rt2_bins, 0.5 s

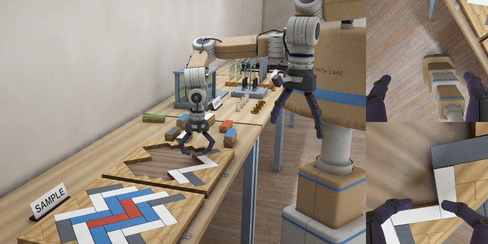R 366 -360 61, 1 0 -100, -92 39 -1, 46, tips 0 -32 130, 0 31 131. L 442 167 330, 0 0 -100, 0 -100 0, 126, tips 0 75 146, 0 -74 147. Base. Camera 1218 794 638, -54 -79 -30, -82 57 -1

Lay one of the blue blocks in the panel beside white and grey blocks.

0 44 85 134 128 128 92 162 128 128 128 128 128 128 128 128 128 128 128 128 0 128 128 128 128 128 128 128 128 128
